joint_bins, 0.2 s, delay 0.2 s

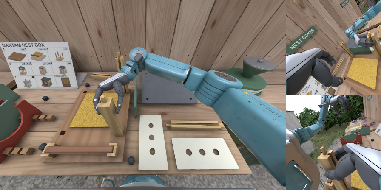R joints 87 2 -79 68 141 -80 -7, 331 113 222, -88 -3 -47, -3 100 -1, 37, tips 15 19 124, 23 72 126, 6 71 126. L joints 98 102 -48 114 122 -78 -13, 355 400 373, 21 -14 -97, -80 55 -25, 50, tips 15 -14 124, 24 -79 125, 7 -80 125. Torso joints 291. Base. Head 0 48. Camera 153 0 494, 67 0 -74, 0 -100 0

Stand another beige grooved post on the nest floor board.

128 128 128 128 128 128 128 136 128 128 128 129 129 128 128 128 128 128 128 128 128 128 128 128 134 128 128 128 128 128 128 128 128 128 128 128 128 128 128 128
